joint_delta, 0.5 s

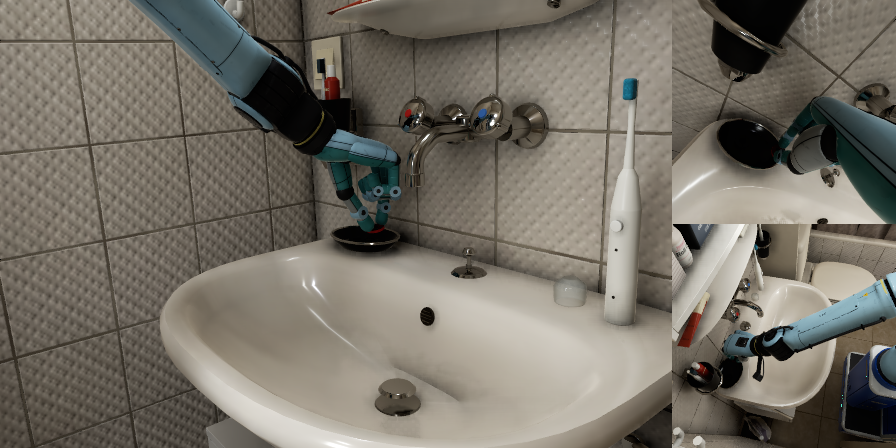R joints -19 6 17 104 -69 18 87, 921 177 55, 21 1 -98, 97 -11 21, 0, tips 18 48 148, 18 72 149, 8 53 80, -12 50 72, -26 48 65. Camera 379 -487 253, 57 79 -23, 80 -59 -6

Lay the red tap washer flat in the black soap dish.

R483541474480550507439501t500503499i500497499m500500500r500500500l500500500
